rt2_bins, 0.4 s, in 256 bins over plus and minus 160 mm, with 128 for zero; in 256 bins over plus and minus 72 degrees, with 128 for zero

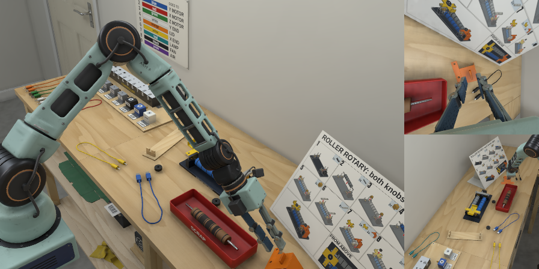R 523 -334 86, 23 -59 -78, 28 -72 63, 28. Base. Camera -72 -739 888, 54 63 -56, 77 -64 2

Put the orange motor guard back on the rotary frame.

0 128 128 125 128 128 128 203 128 128 128
